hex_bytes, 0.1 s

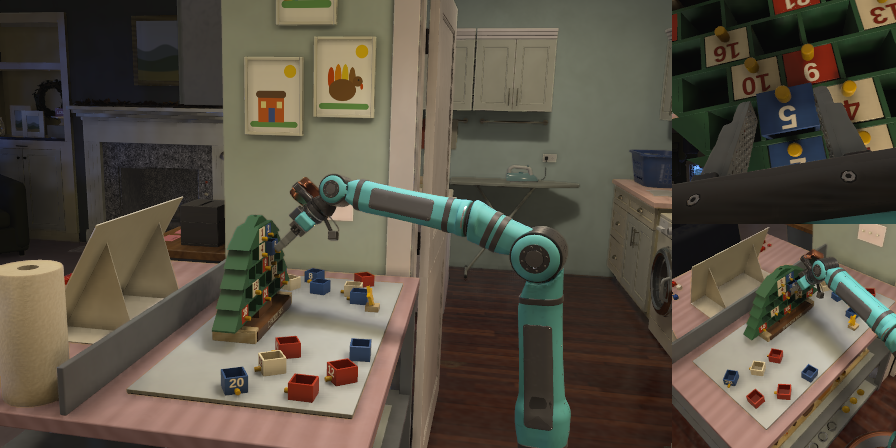R -144 406 1781, -68 71 14, -20 0 -98, 48. Base. Camera 638, 0 19 98, 100 -2 0

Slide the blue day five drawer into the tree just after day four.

7F3804814800800800CF9800800800
